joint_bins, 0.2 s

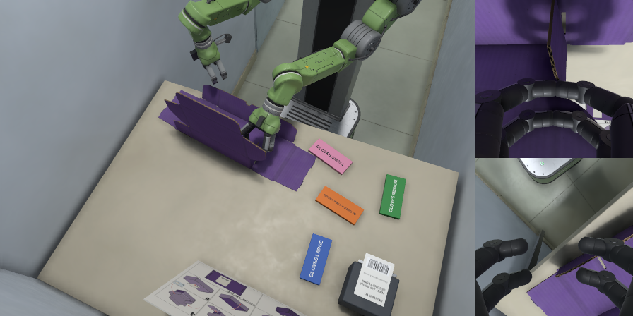R joints 9 -37 92 55 70 -155 1, 408 -234 94, -8 7 -99, 53 85 2, 48, tips 18 -32 131, 18 32 131, -18 31 131, -18 -32 131. L joints -20 -20 63 63 12 -74 -54, 616 36 89, 69 -11 -72, 11 99 -5, 0, tips 18 6 129, 18 -4 129, -18 -5 130, -18 5 131. Torso joints 688. Base. Camera 1049 355 1080, -35 -30 -88, -54 84 -7

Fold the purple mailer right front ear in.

131 150 107 123 106 153 163 96 128 128 128 128 128 128 128 128 128 128 128 128 128 126 132 125 127 130 128 0 128 128 128 128 128 128 128 128 128 128 128 128 129 128 128 128
